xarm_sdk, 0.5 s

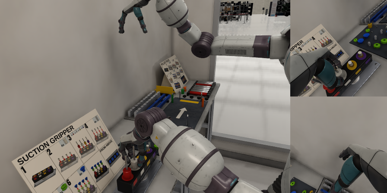R 836 -53 583, 0 0 -100, 100 0 0, 119, tips 21 -14 152, 30 130 154, 6 130 155. L 625 393 111, -2 -1 -100, -96 27 1, 30, tips 22 -33 153, 35 -83 155, 9 -84 154. Base. Camera 262 1032 670, 40 -84 -36, -91 -42 -4
right.set_servo_cartesian([835.7, -53.1, 582.6, 179.8, 0.1, 90.0])
right.set_gripper_position(850)
right.move_thumb(21.3, -13.6, 151.9)
right.move_index(29.9, 129.6, 153.6)
right.move_middle(5.7, 130.2, 154.5)
left.set_servo_cartesian([625.3, 392.9, 111.2, 179.3, -0.8, -105.9])
left.set_gripper_position(215)
left.move_thumb(21.6, -32.8, 153.1)
left.move_index(34.8, -83.0, 154.9)
left.move_middle(9.4, -83.7, 153.7)
base.move(0.0, 0.0, 0.0)

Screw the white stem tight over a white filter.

right.set_servo_cartesian([836.0, -53.3, 582.2, 179.8, 0.2, 90.0])
left.set_servo_cartesian([626.4, 392.2, 112.2, 179.8, 0.3, -50.3])
left.set_gripper_position(164)
left.move_thumb(21.6, -37.1, 153.2)
left.move_index(33.6, -77.6, 154.9)
left.move_middle(9.4, -80.5, 154.7)
base.move(0.1, 0.0, 0.0)
